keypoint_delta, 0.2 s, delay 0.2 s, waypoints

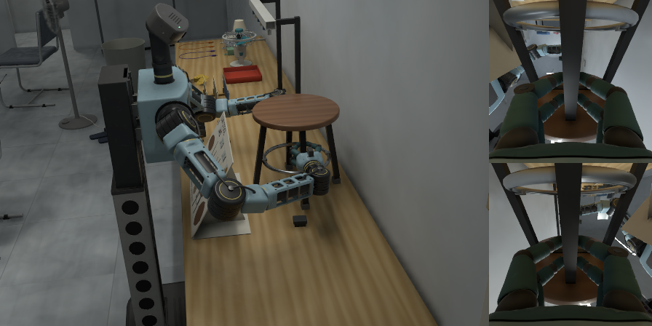R 151 813 1662, -12 0 99, -99 0 -12, 13, tips 18 -15 128, 19 14 129, -19 14 129, -19 -15 129. L 122 813 1909, 12 0 -99, 99 0 12, 13, tips 19 15 129, 19 -14 130, -19 -14 129, -19 15 130. Base. Camera 1025, -2 46 89, 100 5 0

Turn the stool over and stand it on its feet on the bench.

R498502500522499501481499497t500487501i500515501m500515501r500486501 L499501500522501503478501498t500514500i500484500m500484500r500515500 B500500500
